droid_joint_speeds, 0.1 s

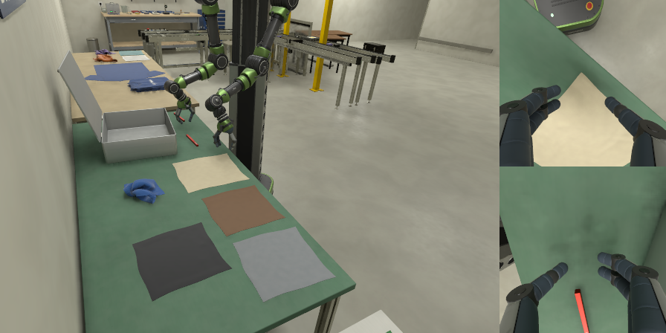R joints 41 -17 92 3 -115 4, 218 -331 40, 1 0 -100, 70 -71 0, 43, tips 0 -31 146, 12 30 147, -12 30 147. L joints -30 24 48 -37 -85 -68, 528 31 63, -2 -2 -100, 27 96 -2, 65, tips 0 42 145, 12 -40 146, -12 -40 147. Torso joints 816. Base. Camera 1940 466 817, -84 -18 -51, -23 97 4

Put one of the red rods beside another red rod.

[0.72, 0.01, 0.01, -0.55, 0.07, -0.85, 0.73, 0.000, 0.054, -0.015, 0.000, -0.042, -0.015, 0.000, -0.042, -0.015, -0.04, -0.01, 0.02, -0.12, 0.38, -0.47, 0.50, 0.000, 0.000, 0.000, 0.000, 0.000, 0.000, 0.000, 0.012, 0.000, 0.000, 0.000, 0.000, 0.00]
